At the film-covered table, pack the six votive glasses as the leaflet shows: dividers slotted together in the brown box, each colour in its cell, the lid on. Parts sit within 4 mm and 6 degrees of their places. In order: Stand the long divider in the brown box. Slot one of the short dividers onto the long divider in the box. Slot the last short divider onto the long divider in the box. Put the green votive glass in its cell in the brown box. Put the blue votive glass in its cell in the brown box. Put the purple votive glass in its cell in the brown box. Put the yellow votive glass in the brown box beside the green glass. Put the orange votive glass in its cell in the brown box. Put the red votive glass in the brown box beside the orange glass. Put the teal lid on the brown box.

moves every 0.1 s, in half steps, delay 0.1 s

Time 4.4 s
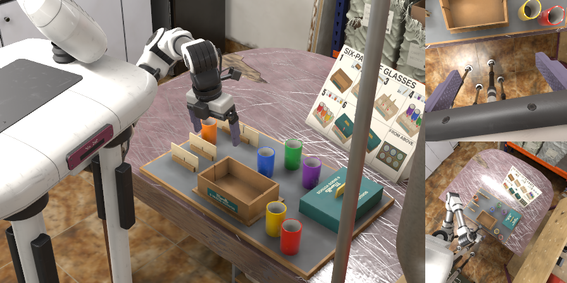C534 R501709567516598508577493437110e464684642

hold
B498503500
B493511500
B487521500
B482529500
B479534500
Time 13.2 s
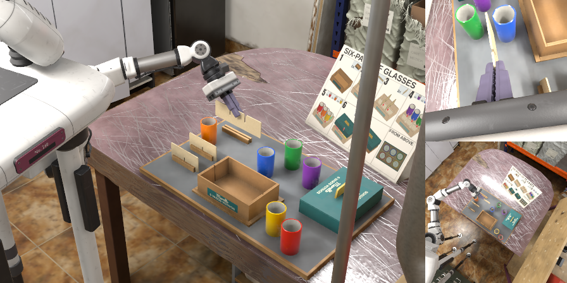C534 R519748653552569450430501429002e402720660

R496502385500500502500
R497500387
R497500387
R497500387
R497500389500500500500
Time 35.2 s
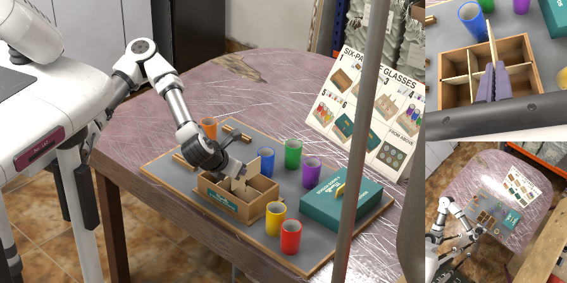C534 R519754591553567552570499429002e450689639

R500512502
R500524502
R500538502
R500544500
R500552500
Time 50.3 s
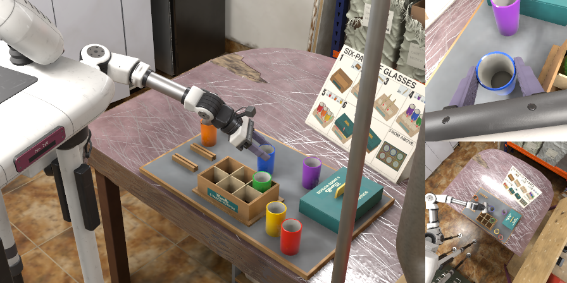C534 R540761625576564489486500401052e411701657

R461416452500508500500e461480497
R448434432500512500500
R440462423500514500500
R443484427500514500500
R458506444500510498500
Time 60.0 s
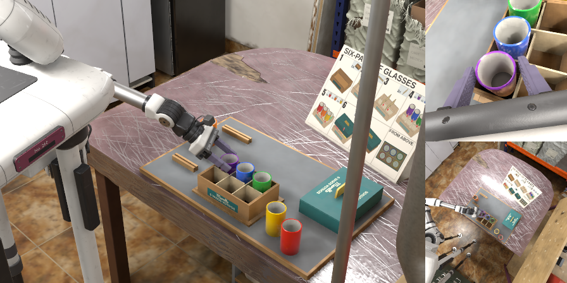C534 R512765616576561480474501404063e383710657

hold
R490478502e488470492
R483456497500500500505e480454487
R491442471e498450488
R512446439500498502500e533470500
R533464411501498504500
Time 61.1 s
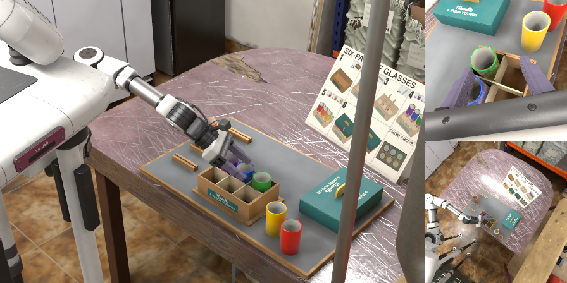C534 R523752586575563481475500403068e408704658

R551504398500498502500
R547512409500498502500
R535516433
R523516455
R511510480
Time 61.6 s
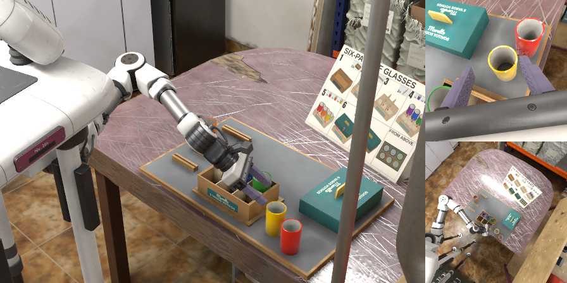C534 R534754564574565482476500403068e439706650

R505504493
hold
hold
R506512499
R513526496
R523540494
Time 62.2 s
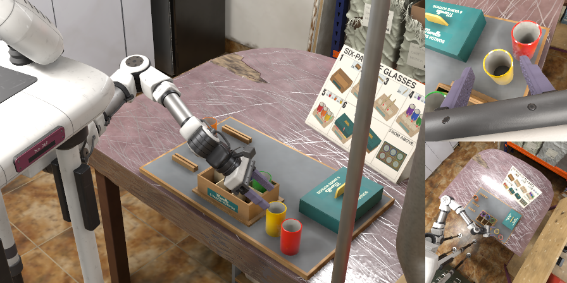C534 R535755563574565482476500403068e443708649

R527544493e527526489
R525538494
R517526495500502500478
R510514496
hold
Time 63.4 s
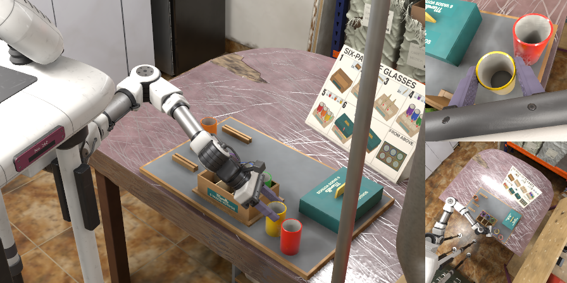C534 R541765561574565481475500403053e449714647

R497452505500498500500
R488422514500494500500e478446504
R477410528500490500500e461434509
R458416550500484500500e438438517
R443436569500478500500e419456526
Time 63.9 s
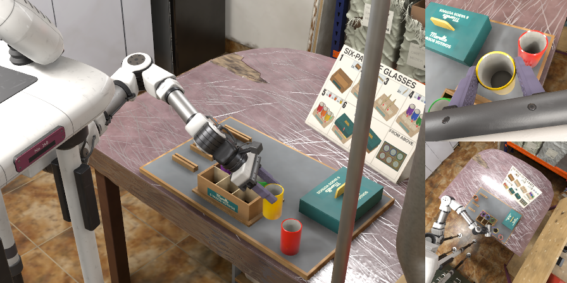C534 R538750565574565485480500402053e445705648

R434464576500476500500e414476529
R438486576500476500500e417488527
R453506557500482500500
R471516533500488500500
R488514514
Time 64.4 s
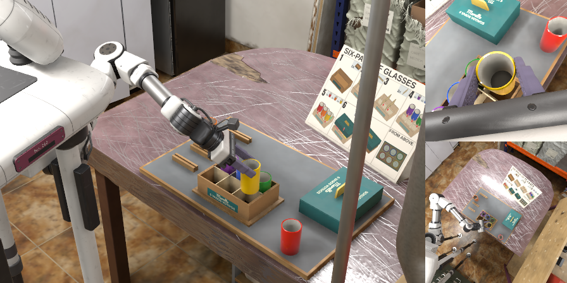C534 R524744581576565498498500400053e425699654

hold
hold
hold
R500514498
R498528498
R498544498
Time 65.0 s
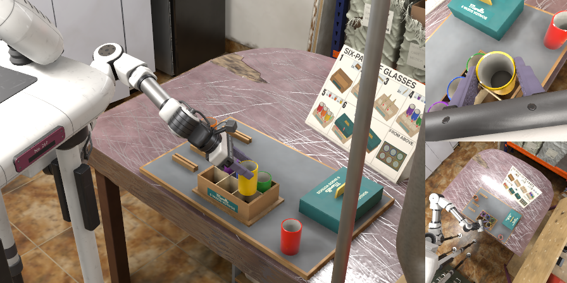C534 R523747582576565500499500400053e424700654

R500552500
R500558500e511536504
R500558500e509536505
R500546498e509530503
R500534498e505524503
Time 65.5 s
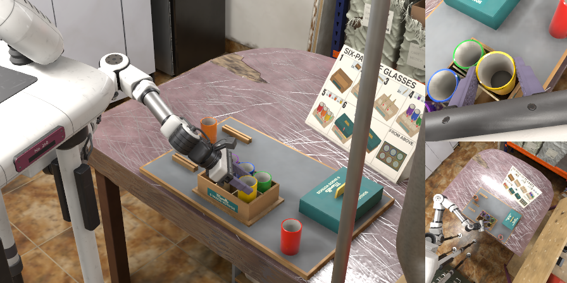C534 R523761582576565499499500400053e426709656

R500518500e502512502
R498510500500500500511e498506502
R500502500
hold
hold
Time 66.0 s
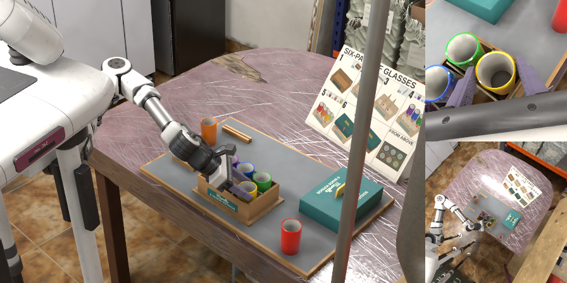C534 R523764582576565499499500400063e427712656

hold
hold
R498480502
R495460509500498500504
R488446535500496500500
R478448561500494502500e426452507
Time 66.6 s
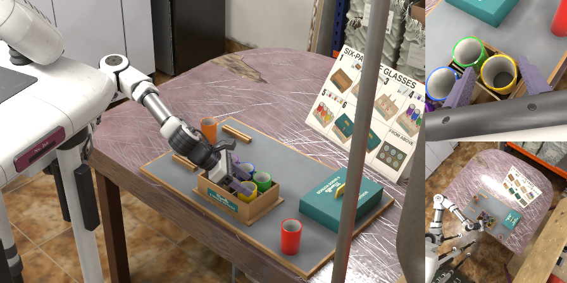C534 R523759583576565500500500400064e426710656

R467464589500492502500
R461482600500490502500
R458494609500488502500
R460494608501488504500e391486495
R460494608501490504500e396482488
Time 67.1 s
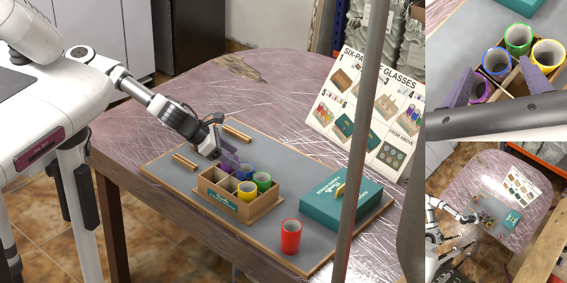C534 R514753607574567506508500400068e402703658

R460494608499490504500e404482482
R458496609499488504500e411486479
R458496609499488504500e421486475
R460496607500490502500e429490476
R460496607500490502500
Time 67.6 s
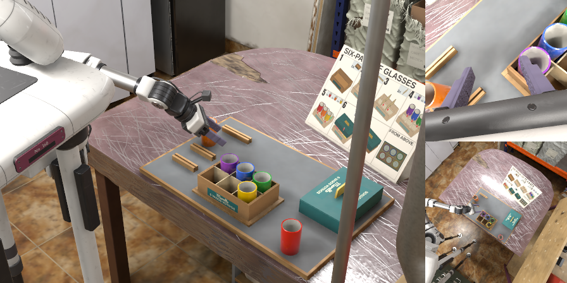C534 R504752634571569513518500402068e378699653

R458502607501488504500
R458506607499488504500
R462510598498490502500
R466514587498492502500
R476516563500494502500
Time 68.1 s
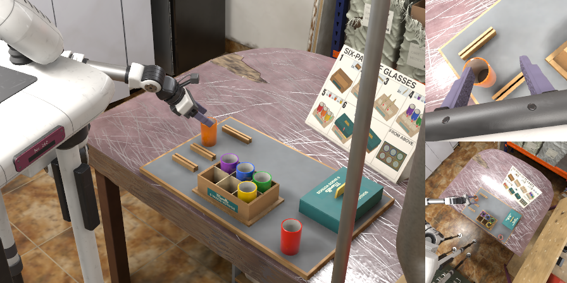C534 R494753660568571518526500404068e365700648

R485514541
R491508520
hold
hold
R502500500
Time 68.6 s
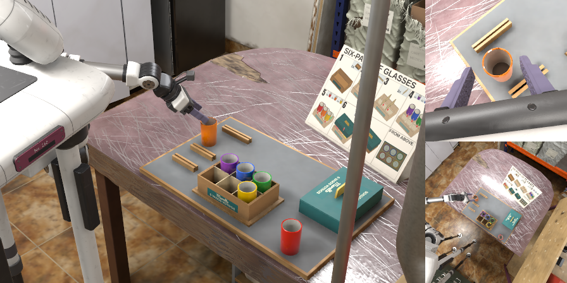C534 R491755668567571520528500404068e362702648

hold
R504506501
R511518502
R519532505
R524544508
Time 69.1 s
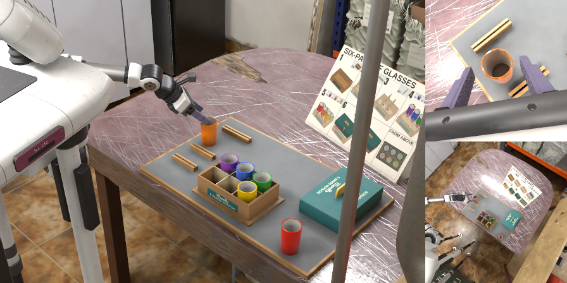C534 R493757668567571520528500404068e363703648

R524544508
R517534505
R511520502500498502478
R504508501
R502502502500500500500
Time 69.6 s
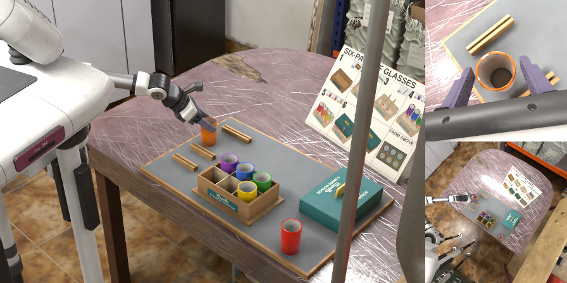C534 R497765670567572520529500404068e368708652

hold
hold
hold
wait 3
R500478498500500500504e501480496
R500452498e499464492
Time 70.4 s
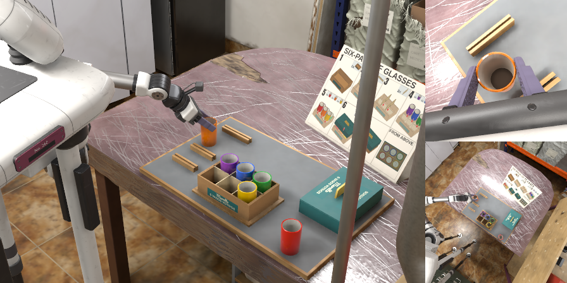C534 R497765670567571520529500404053e369709652

R501420494
R504400485500502500500
R508398464500504500500
R512408441500508500500
R518432416500510500500
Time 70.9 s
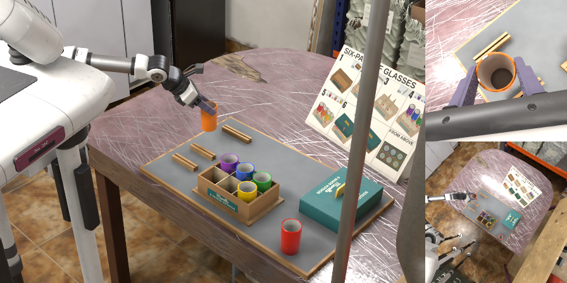C534 R498746666567572520528500404053e368697649

R523454399500512500500e517494505
R525478386500512500500e527508514
R526492384500514498500e533500513
R526500382500514498500e540486509
R526500380500514500500e552510521
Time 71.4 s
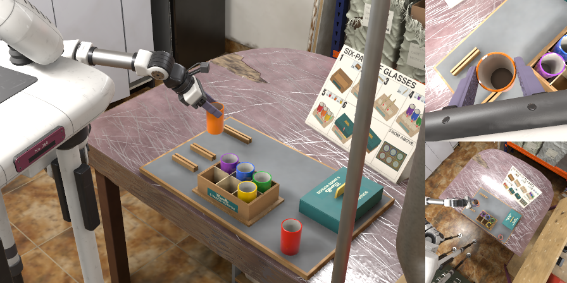C534 R503736641569572513518501402053e373693650

R524500380500514500500e563512522
R524500382500514500500e570498516
R524500382500514500500e577484509
R524504384498512500500e590512517
R521522399498510500500e588524517
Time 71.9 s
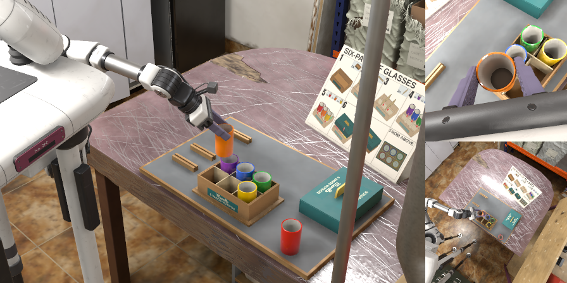C534 R509736611570572505506501400053e389692654

R516542420500510500500
R510546452
R504538477
R501522496
hold
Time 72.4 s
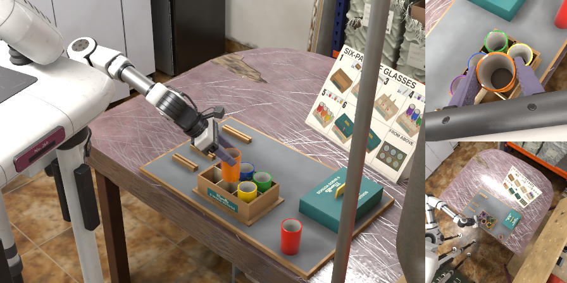C534 R512745594570572500500501400053e406697656

hold
R498500500
hold
R498508500
R498520502
R498536500
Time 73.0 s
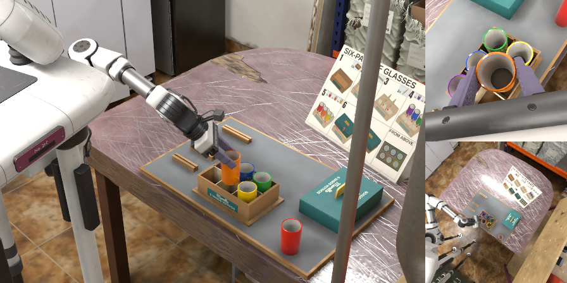C534 R512746594570572500500500400053e406697656

R500548500
R500556498
R500560500
R500552500
R500540500e509524503
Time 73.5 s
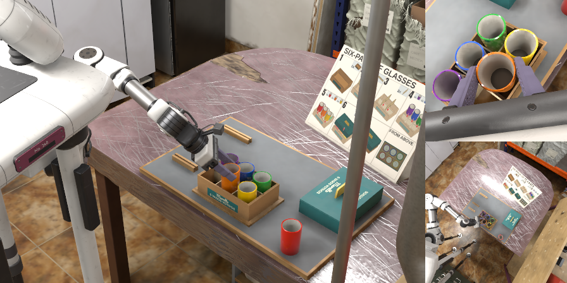C534 R512758594570572500500500400053e408705658

R500524500e504510501
R500514500
R498506500500500500510
hold
R500502500
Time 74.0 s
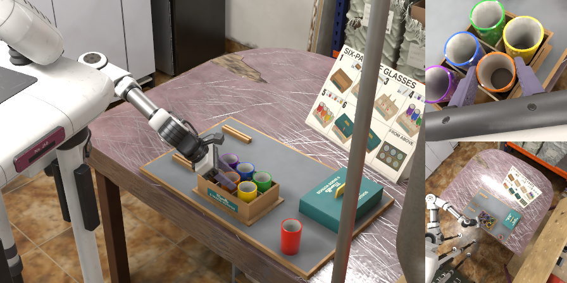C534 R512765594570571500500500400053e409709659

hold
hold
hold
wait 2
R502476498
R505454491500500500505
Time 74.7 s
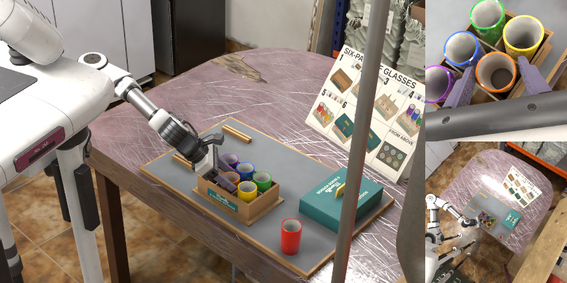C534 R512765594570572500500500400063e409709659

R520444466500500502500
R540450438499500504500e586454479
R556466415499500506500
R563482406501500506500
R566490401501502506500
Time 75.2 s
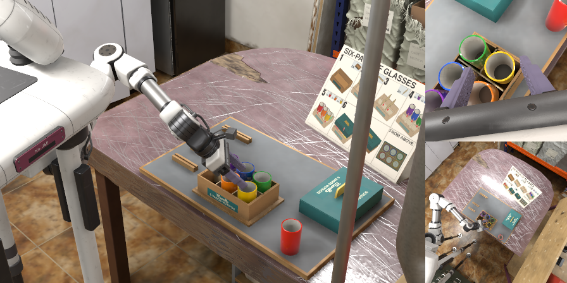C534 R521753581568574500500500400068e424700654

R566494401499500506500
R564496400499500506500
R564498400501500506500e610488422
R561504406501502504500e596494422
R555510417499500504500e581502427
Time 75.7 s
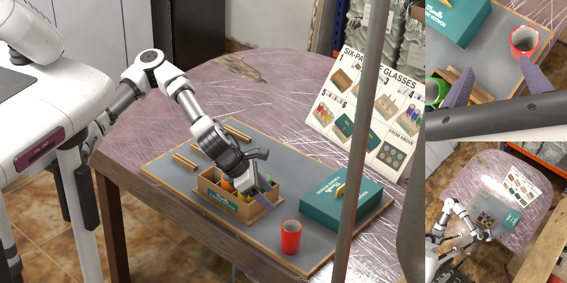C534 R537752555563577500499500400068e456697638

R540516438
R525516459500500502500
R511510482
R503504495
hold
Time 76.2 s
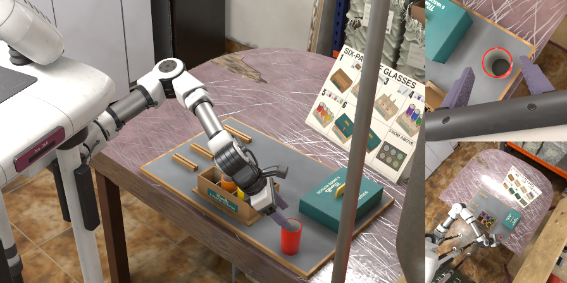C534 R544755544562579500499500400068e470698625

hold
R500500500
R502502500
R506512499
R512524500
R518538501
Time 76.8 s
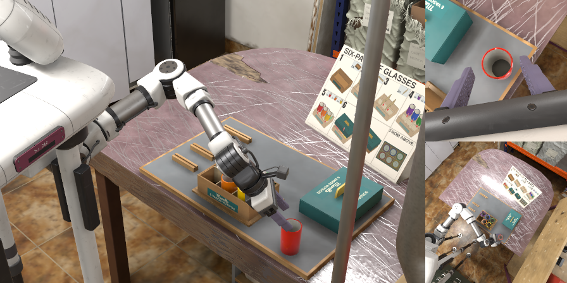C534 R545757544562578500499500400068e470699625

R520544501
R516538499
R512526500500500498478
R506514499
hold
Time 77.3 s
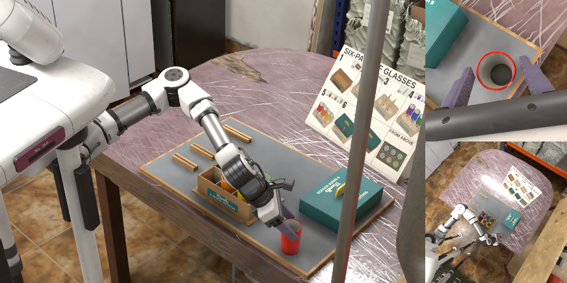C534 R549765544562578500499500400068e472704624

hold
R500500500
hold
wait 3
R500478502
R498452502
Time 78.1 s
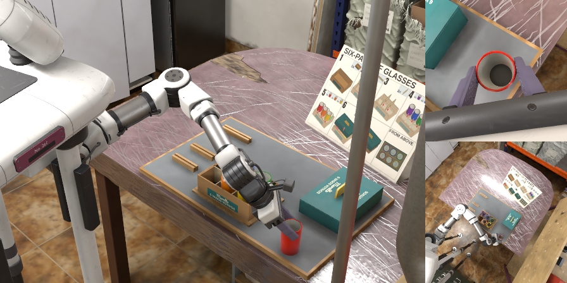C534 R549766544562578499499500400053e473705624

R495420507
R487404517
R472404535
R457418554
R444444573
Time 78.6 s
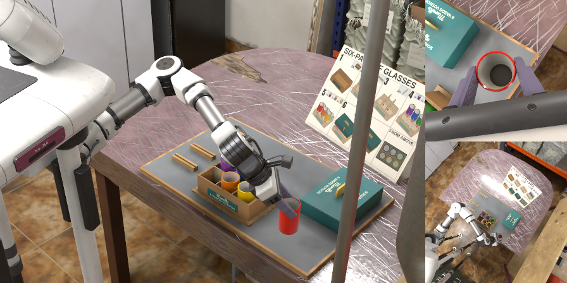C534 R547747547563578499499500400053e467696627

R434466585
R428484590
R427494592
R427500592
R427502592
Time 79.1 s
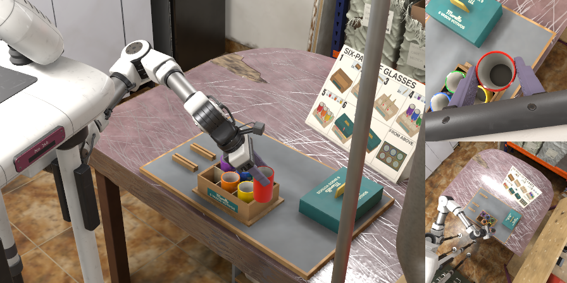C534 R530739568563578500499500400053e444693644

R425502592
R425502592
R427500592
R428502590
R435514580
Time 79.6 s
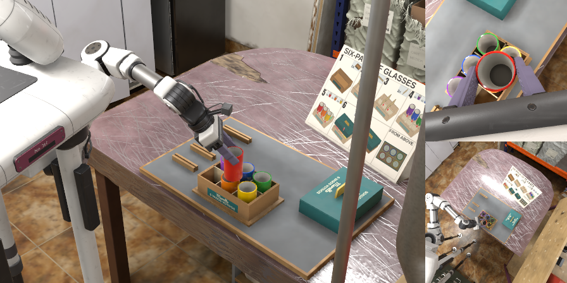C534 R512739591563578500499500400053e412700656

R445526567
R468534540
R487534517
R498522502
hold
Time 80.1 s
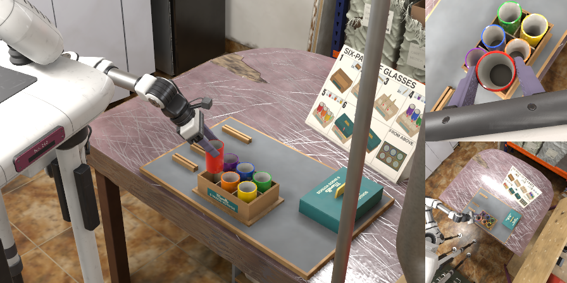C534 R501745605562578500499500400053e391709658

R500500500
hold
hold
R500514500
R500528500
R500544500
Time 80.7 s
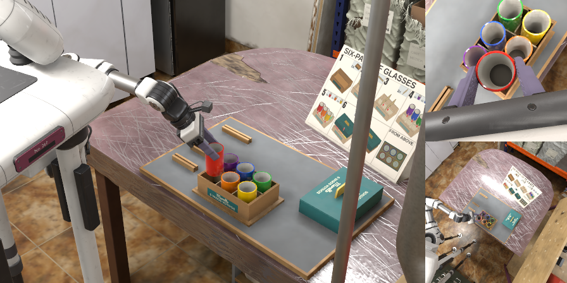C534 R501748605562578500499500400053e391710658

R500552500
R500558498
R500558498
R500546500e498520502
R498532500
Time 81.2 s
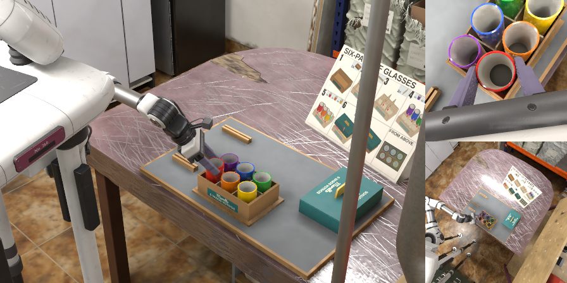C534 R501762605562578500499500400053e392717659

R498518500
R500510500500500500510
R500504500
hold
hold
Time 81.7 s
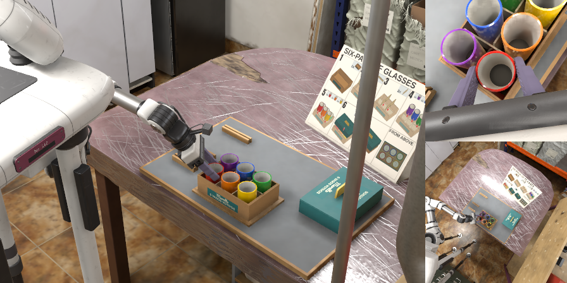C534 R501765605563578500499500400053e391719659

hold
hold
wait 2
R502480500500498500500
R510460498500496500461
R533446492500490498500
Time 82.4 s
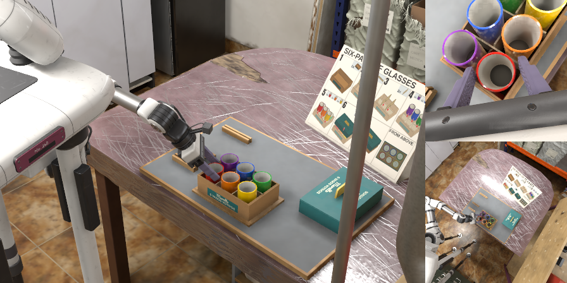C534 R501763605563578500500500400063e392719659

R562450485499484494500
R588466479501478492500
R603486474503474491500
R609496471503472491500
R609498473502470489500
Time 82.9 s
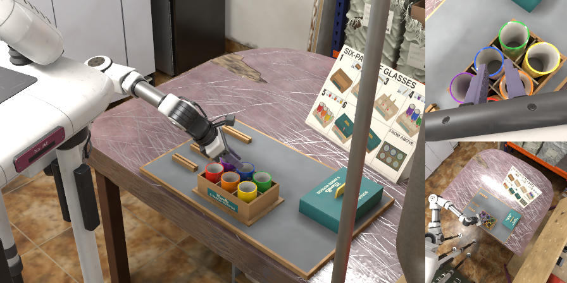C534 R520754600565575511517500401024e414712659

R607498473504470489500
R607498473504470489500
R607498473504470489500e621492438
R607498475505470491500
R605498476507472491500
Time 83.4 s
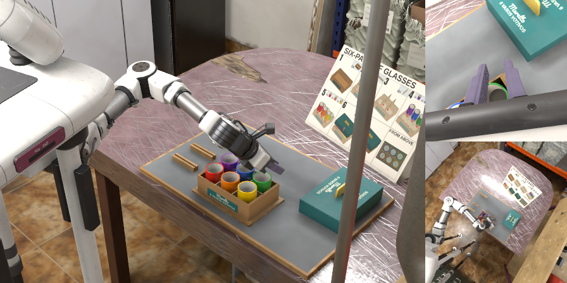C534 R547753593566568530542500409024e447711647

R605502474507472491500
R605504474507472491500
R603508474505472491500
R596514477505474493500
R584518479505478495500
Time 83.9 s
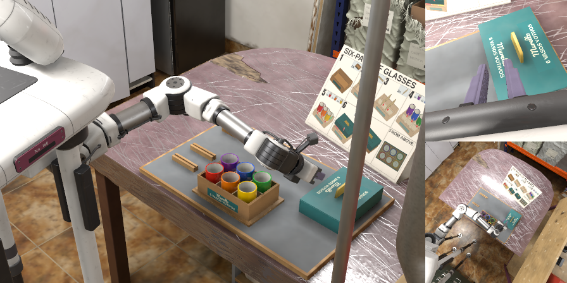C534 R573754586562562548562499422024e473712626

R562516485505486495500
R541514491504492497500
R520510499502496498500
hold
hold
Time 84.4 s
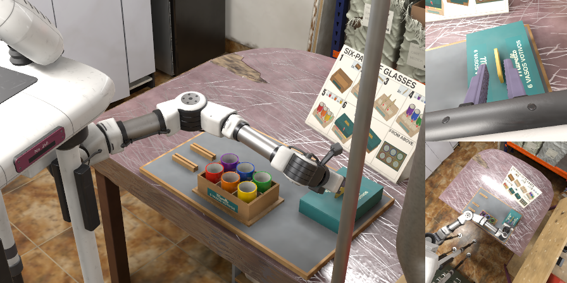C534 R585757583558559556570499429024e483716610

hold
hold
R508514509
R517528517
R525542524
R527546526
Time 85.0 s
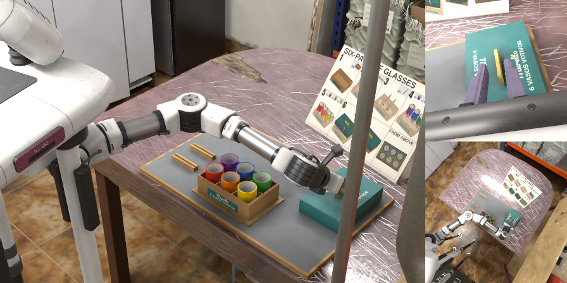C534 R587759585558559556570499428024e483717610

R522540523
R515528516500500498476
R509514507
R505506503
hold
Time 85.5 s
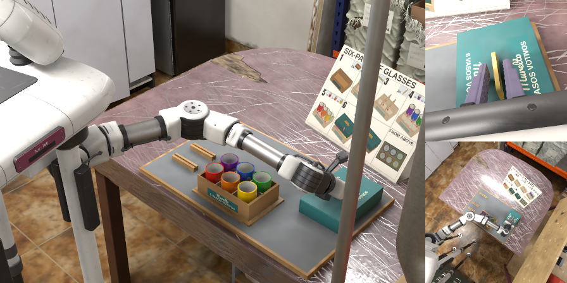C534 R592768589558559556570499429014e484722609

hold
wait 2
R500478500
R498452500500502500500
R494418501500504500500
R486402502500508500500
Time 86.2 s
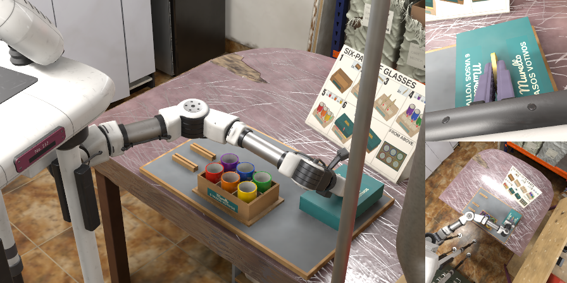C534 R592763589559559556570499428005e484720609

R474398504500518500500
R459414507500528500500
R447444509500536500500
R441472510500538502500
R439492509500540502500e423488584
